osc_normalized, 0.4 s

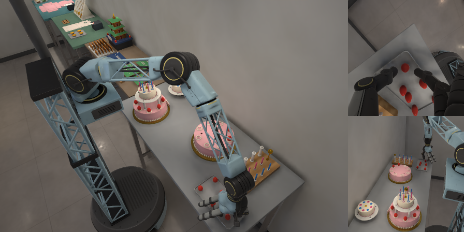R 371 -717 53, -3 3 -100, -82 57 4, 41, tips 0 -34 176, 30 125 157, 0 31 178, -30 122 159. Camera 21 -992 1075, 32 65 -69, 86 -50 -8

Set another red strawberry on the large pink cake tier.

[0.006, -0.005, -0.088, 0.000, 0.000, 0.000, 0.46, 0.000, 0.000, 0.000, 0.000, 0.000, 0.000, 0.000, 0.000, 0.000, 0.000, 0.000, 0.000]
